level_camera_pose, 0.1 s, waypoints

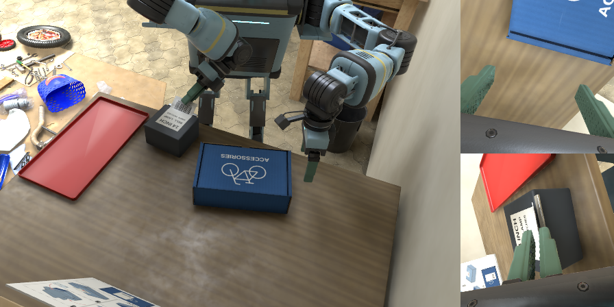R -86 807 950, -67 60 -44, 31 76 57, 7. L 229 760 682, -1 100 -8, 7 8 99, 96. Base. Camera 906, 4 73 68, 100 -5 0
R478702488433560456531576557007 L557690420499600492507508599096 B500500500

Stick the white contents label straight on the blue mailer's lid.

R478701487433560456531577556009 L566689415499600491507509599096
